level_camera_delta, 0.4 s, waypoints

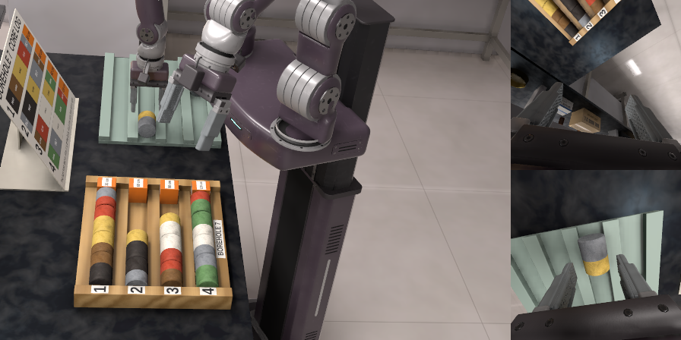R -139 1143 1823, 0 100 0, -99 0 -11, 61. L -24 786 1191, -28 92 -28, 71 0 -71, 94. Base. Camera 2080, 7 58 81, 99 -13 0

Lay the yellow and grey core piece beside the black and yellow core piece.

R502547497 L499500500500500500500 B500500500
